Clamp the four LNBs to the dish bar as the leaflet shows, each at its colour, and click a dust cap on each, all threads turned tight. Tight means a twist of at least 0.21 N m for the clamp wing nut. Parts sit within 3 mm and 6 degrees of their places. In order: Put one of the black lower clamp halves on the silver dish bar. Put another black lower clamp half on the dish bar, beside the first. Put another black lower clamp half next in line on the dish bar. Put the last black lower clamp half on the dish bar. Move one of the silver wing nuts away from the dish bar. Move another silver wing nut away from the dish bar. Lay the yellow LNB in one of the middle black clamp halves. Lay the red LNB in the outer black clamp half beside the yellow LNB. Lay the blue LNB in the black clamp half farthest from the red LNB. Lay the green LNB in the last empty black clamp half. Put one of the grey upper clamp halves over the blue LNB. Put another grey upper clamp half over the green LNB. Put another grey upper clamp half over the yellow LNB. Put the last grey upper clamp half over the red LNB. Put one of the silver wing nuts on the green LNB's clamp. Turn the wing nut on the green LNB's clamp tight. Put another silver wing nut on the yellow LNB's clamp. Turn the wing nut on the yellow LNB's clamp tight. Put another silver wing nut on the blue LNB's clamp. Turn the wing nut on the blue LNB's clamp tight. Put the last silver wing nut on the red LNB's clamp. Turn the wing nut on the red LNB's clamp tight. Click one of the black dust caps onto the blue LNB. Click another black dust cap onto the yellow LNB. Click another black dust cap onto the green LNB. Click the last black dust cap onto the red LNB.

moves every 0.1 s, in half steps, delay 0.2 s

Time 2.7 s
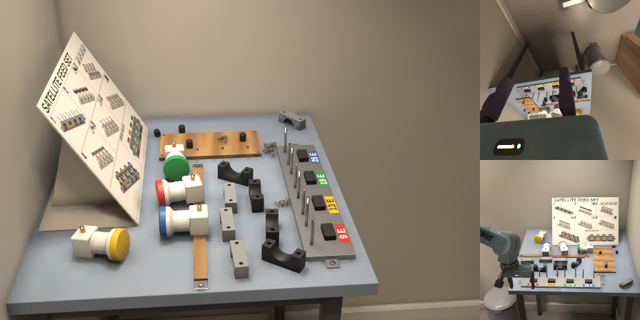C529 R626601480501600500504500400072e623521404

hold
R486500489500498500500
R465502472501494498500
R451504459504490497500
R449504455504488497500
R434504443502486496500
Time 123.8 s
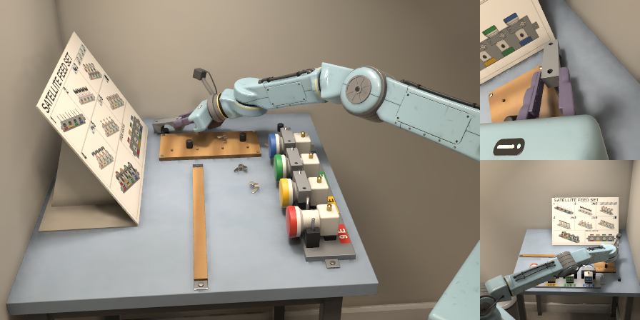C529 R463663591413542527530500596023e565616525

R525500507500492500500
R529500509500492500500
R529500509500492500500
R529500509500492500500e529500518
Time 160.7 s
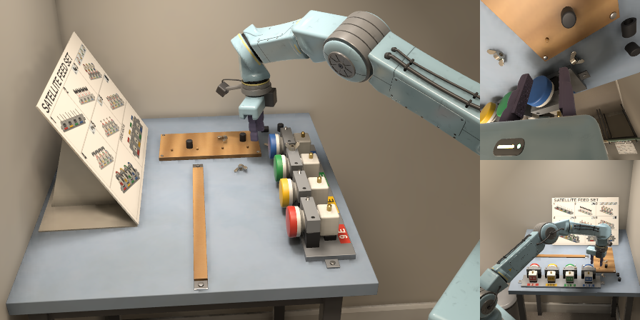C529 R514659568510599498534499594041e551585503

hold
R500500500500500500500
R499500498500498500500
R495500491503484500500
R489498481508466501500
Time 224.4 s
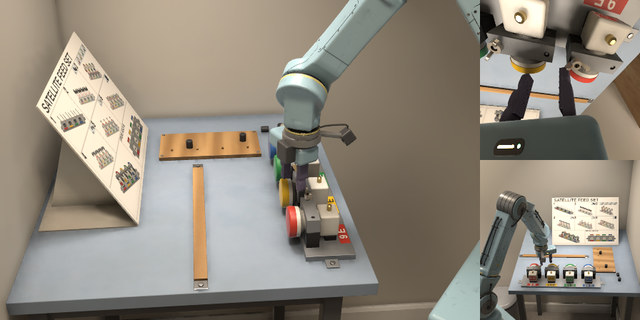C529 R528650491501600500549500413040e578536476

hold
R516500488500494500500
R530502477500486500500
R519502465500482500500
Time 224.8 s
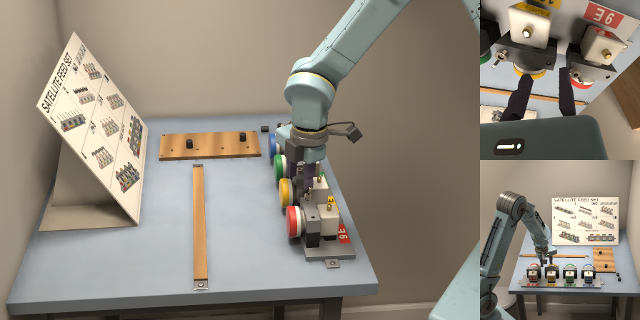C529 R531649492501600501551500414040e580535476

R500500457500482500500
R478500463500484500500
R463500476499484498500
R457500500497484500500
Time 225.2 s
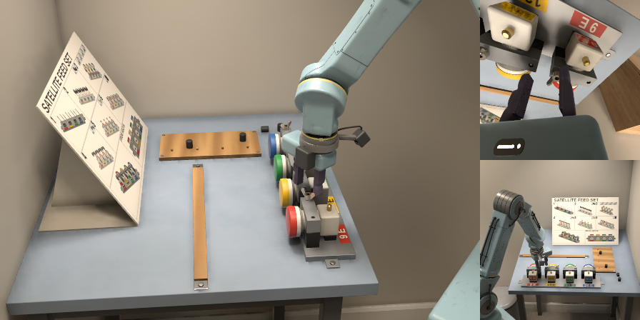C529 R534650485500600501561501421040e581533473

R463500522498484501500
R480500538500482500500
R498500544500482500500
R520500535501484502500
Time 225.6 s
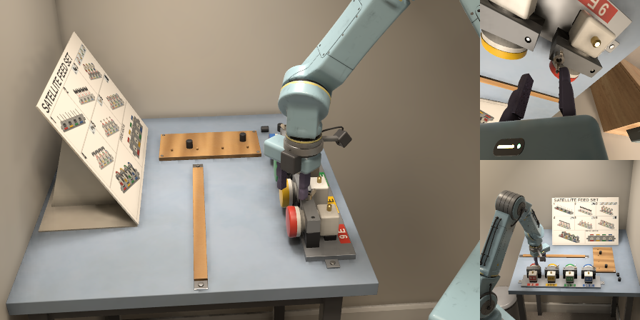C529 R526650485501600500570500429040e577536475

R538500523501484502500
R543500500500484500500
R537502478500484500500
R520502462500484500500
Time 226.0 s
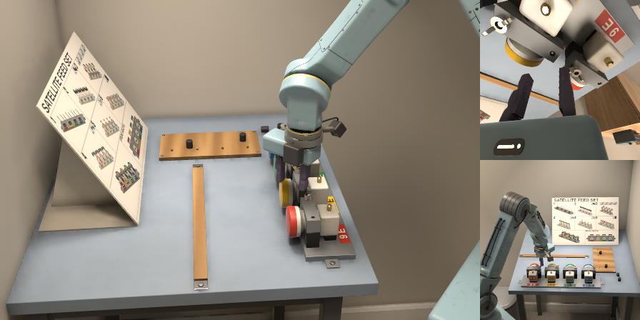C529 R529650492500600500579500439040e580536480

R503500455500482500500
R478500463500482500500
R462500475499484498500
R459500501499484498500
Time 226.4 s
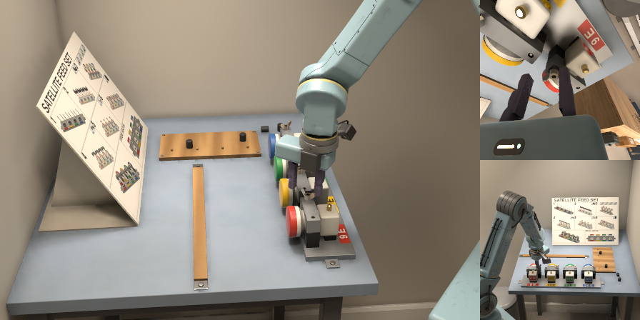C529 R534650485500600500586500449040e583534477

R463500522500484500500
R479500537501484502500
R498502544500482500500
R522500534500484500500
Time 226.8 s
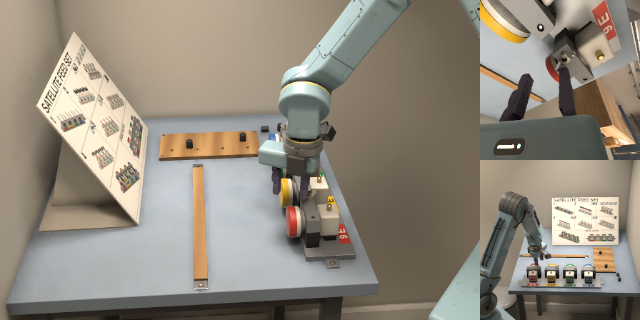C529 R527650483501600500591499459040e578537479

R537500521500484500500
R544500499500484500500
R538500480500484500500
R522500465502482499500
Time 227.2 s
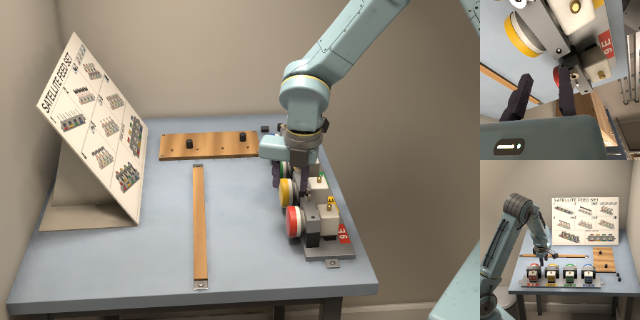C529 R529650491500600500596500473040e581537483

R502500456500482500500
R479502460500484500500
R463500476500484500500
R457500500500484500500
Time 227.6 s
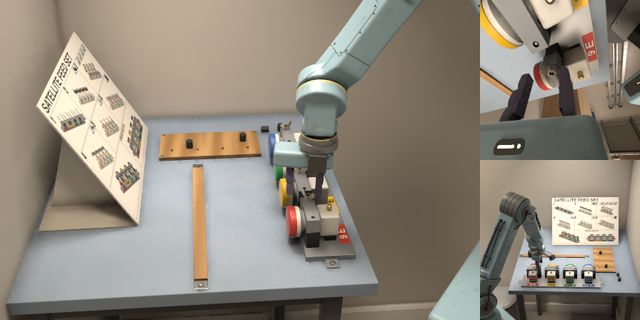C529 R533650485500600500599500486040e584535480

R462500520500484500500
R478500535500484500500
R500502543500484500500
R521500537500482500500
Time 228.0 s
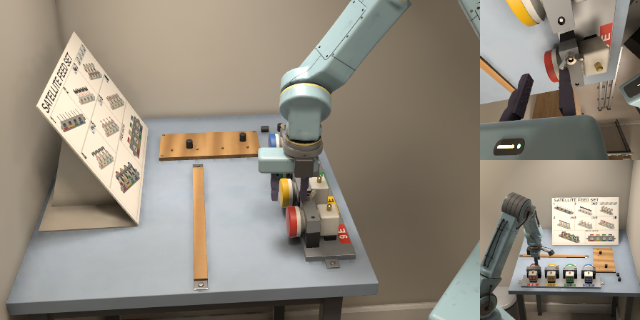C529 R525650484500600501600500499040e579538482

R537500521500484500500
R541500499
R534502481500502500500
R519504473500524500500
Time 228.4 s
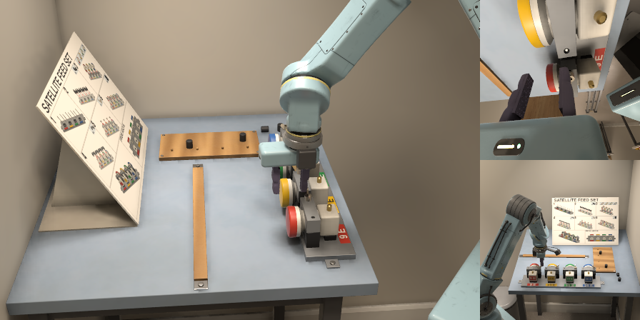C529 R529650490500600500599500512040e583538486

R506504476500550500479
R498504483499566498500
R496502490499576498500
R496500493500584500500
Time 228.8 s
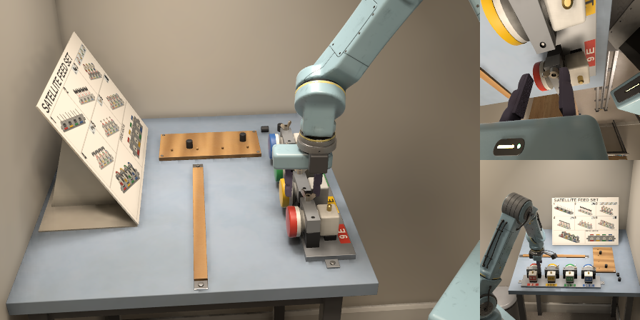C529 R533651486500600501600500493038e583535482

R493500492501594502500
R492500494500604500500
R490500495500610500500
R490500498500614500500
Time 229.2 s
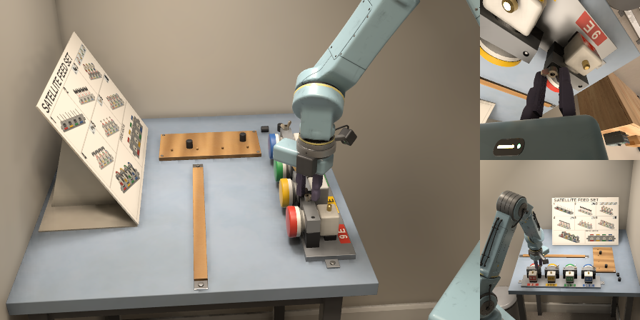C529 R533651484500600500575500434019e580535476

R492498499500606500500
R494498500500566500500
hold
hold
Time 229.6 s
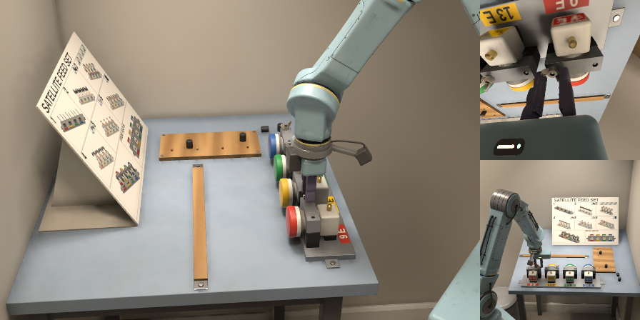C529 R531651484500600500502500400020e577534469

hold
R498500501500524500500
R497500503500546500500
R496500501500554500500
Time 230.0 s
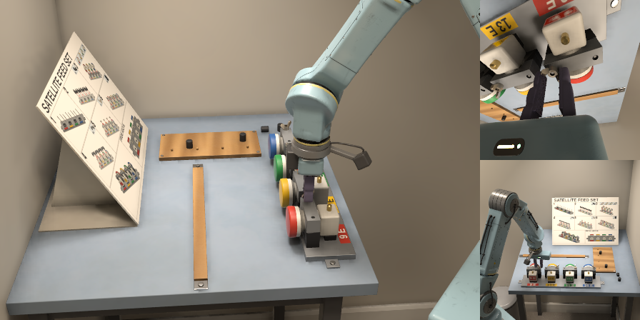C529 R530651484500600500492500400020e576534468

R497500503500550500500
R498500501500532500500
R500500500500512500497
hold
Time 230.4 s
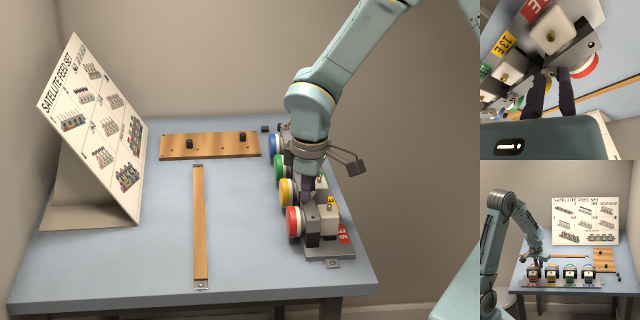C529 R530651484500600500456500410020e574534465

hold
R500500500500500500490
R500500500500500500490
R499500498500500500505
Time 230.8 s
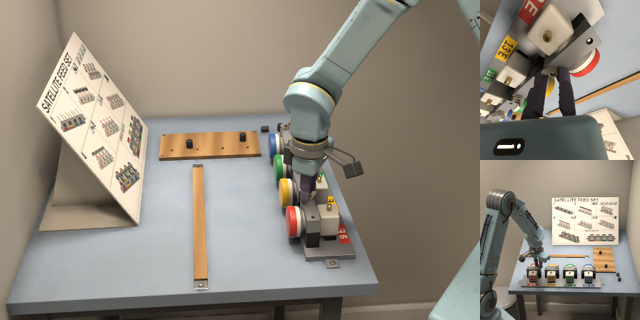C529 R530651484500600500452500413019e574534464

R499500496500500500505
hold
hold
R498500501500524500500
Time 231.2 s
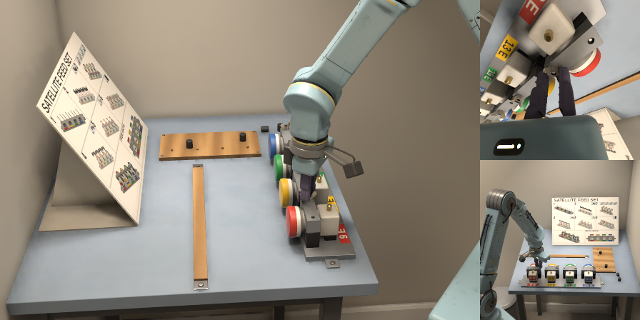C529 R530651484500600501452501412021e574534464

R497500503500548500500
R496500501500554500500
R497500503499550498500
R498500501499532498500
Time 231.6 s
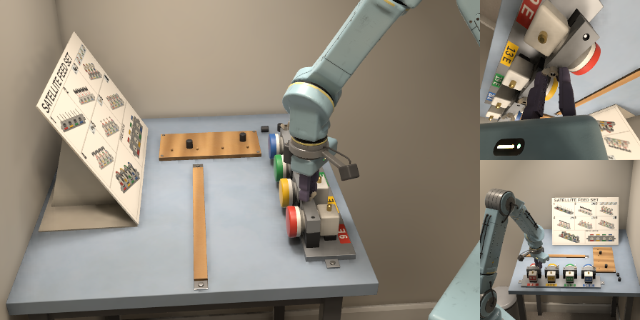C529 R529651485500600501437501422019e573535463

R498500501500512500497
R500500500
hold
hold
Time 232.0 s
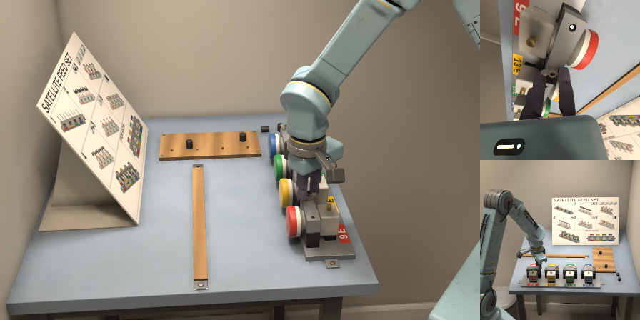C529 R529651485501600500421501439020e572535461

hold
R498500501500516500500
R498500501500530500500
R500500503500536500500
R500500503500534500500
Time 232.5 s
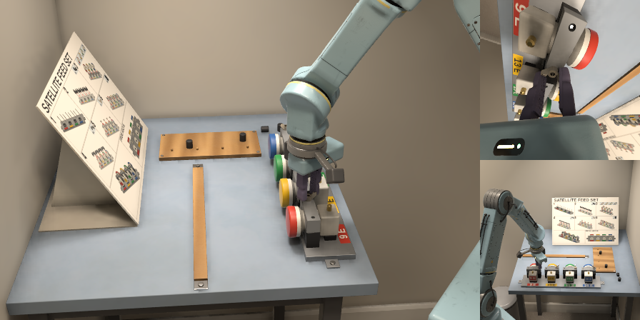C529 R529651485501600501418501442020e572535461

R498500501500520500500
R500500500
R500500500500504500500
hold
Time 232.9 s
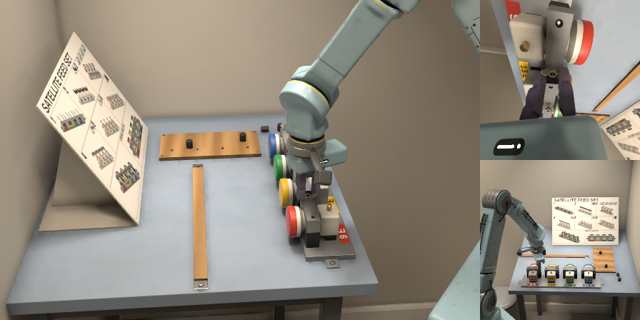C529 R528651485501600501408501460020e571535459

R500500500500502500508
R500500500500496500500
R502498499500488500500
R502498499500490500500
hold
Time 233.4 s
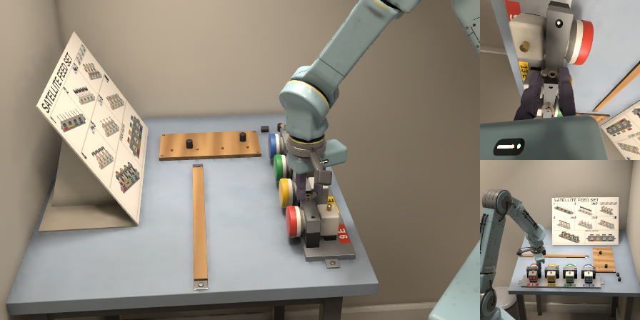C529 R528651485501600501409501459028e571535459

hold
hold
hold
R500482503
R499464511500496500500
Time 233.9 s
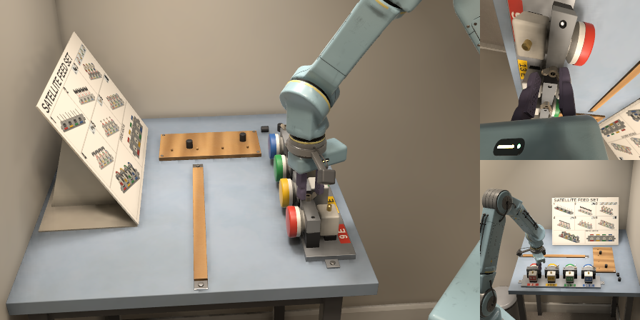C529 R529651485501600501411501455028e571535459

R500458545500480500500
R500462582500466500500
R501482605500458500500
R500494616500452500500
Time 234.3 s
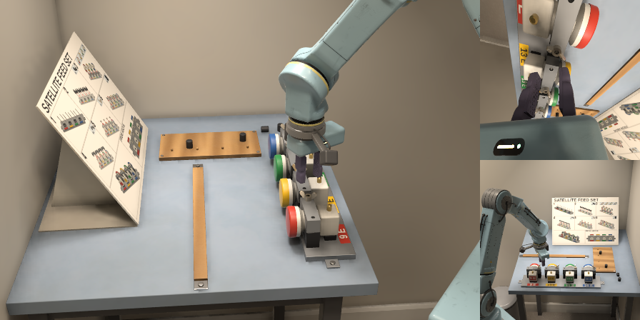C529 R529643492501600500416501446028e575533461

R500500622500450500500
R501500621500450500500
R501500621501450502500
R502500618501452502500
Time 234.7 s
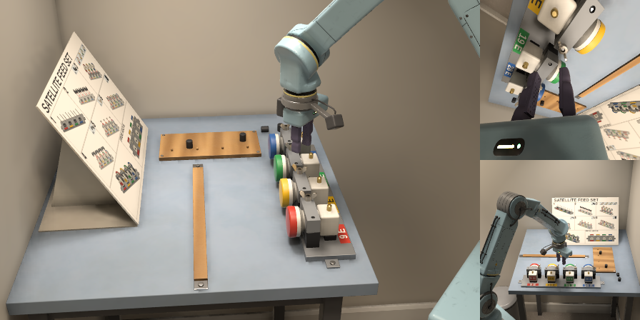C529 R529642517501600500441501419028e576537476

R500500619500452500500
R500502619500450500500
R499502618501450502500
R500500619501452502500
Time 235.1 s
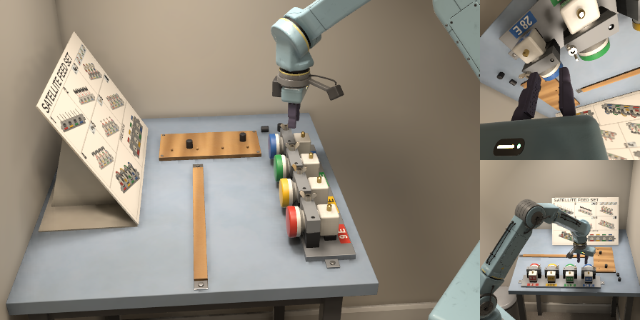C529 R529642544501600500475500403028e577546493

R500500616500454500500
R501504611500454500500
R500516603501456502500
R499532594501462502500
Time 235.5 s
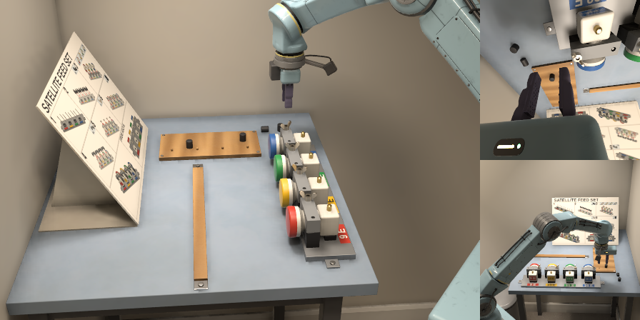C529 R529642570501600500512500401028e578559510

R499554575500468500500
R499580551500478500500
R499584530501488502500
R498564513501494502500
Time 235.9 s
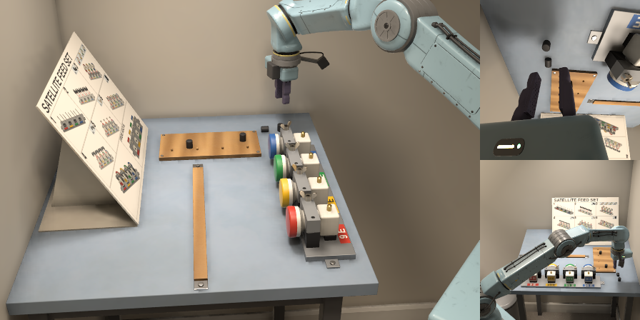C529 R529649587502600500536499407028e576581523

R497534503
hold
R499502498
hold
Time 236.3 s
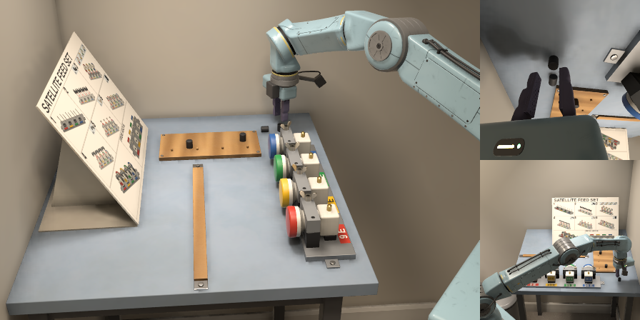C529 R529663591501600500542500409028e575592527

hold
R500518500
R500536500
R500538503
R498526504
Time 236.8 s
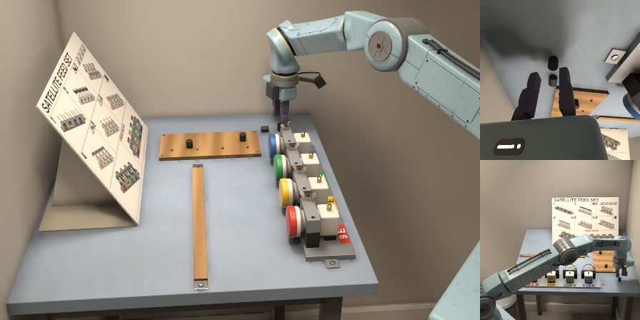C529 R529664591501600500542500409028e575592527

R500512503
R500506500
hold
R500500500502500499472
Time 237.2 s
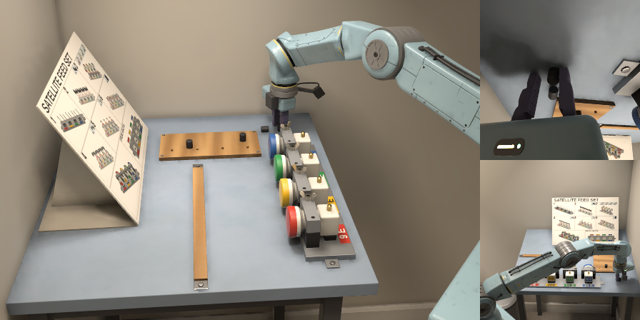C529 R529670592501600500542500409028e574596528

hold
R499500498500500500500
R500500500
R500500500
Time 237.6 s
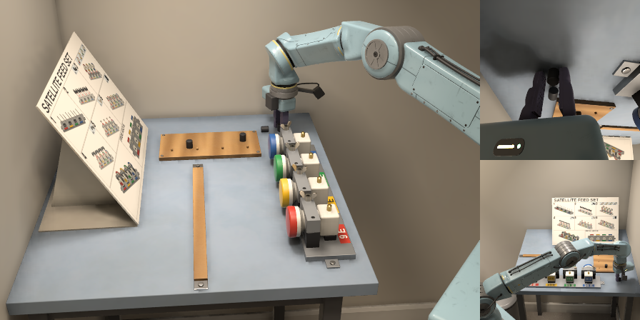C529 R529671592501600501542500409016e574596528

hold
hold
hold
R500478500
R500452497500502500500
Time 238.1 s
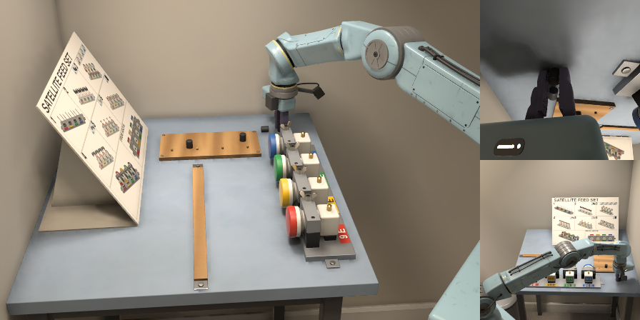C529 R529671591501600501542500409015e574596528

R502416490500506500500
R503394479500510500500
R507400457500522500500
R512422437499534498500
